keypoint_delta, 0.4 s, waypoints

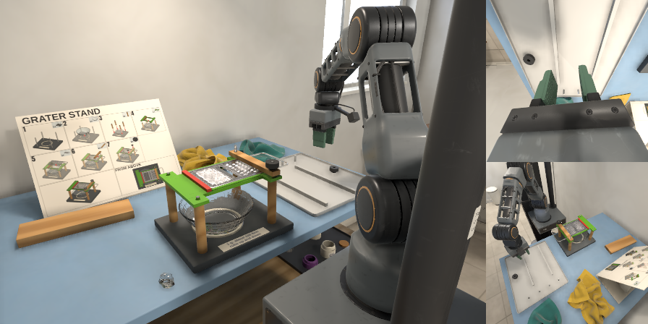R 245 304 943, 0 100 -1, -70 -1 -72, 39. Base. Camera 1305, -1 36 93, 100 2 0

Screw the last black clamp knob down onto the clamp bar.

R537544552464500520541501486 B500500500
